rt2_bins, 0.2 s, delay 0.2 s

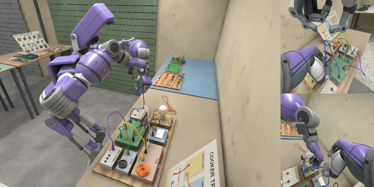R 435 -251 349, 19 14 -97, 94 25 22, 13, tips 18 27 106, 17 67 107, 7 44 75, -10 40 66. L 426 -209 236, -40 -7 -91, -55 81 18, 0, tips 18 -36 107, 19 -53 109, 7 -45 63, -10 -43 56. Base. Camera 395 -999 694, 5 86 -50, 100 -5 1

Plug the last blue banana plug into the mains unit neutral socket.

0 114 98 119 127 114 133 219 128 128 128 128 128 128 128 128 128 128 128 128 123 142 102 120 119 123 255 128 128 128 128 128 128 128 128 128 128 128 128 128 128 128
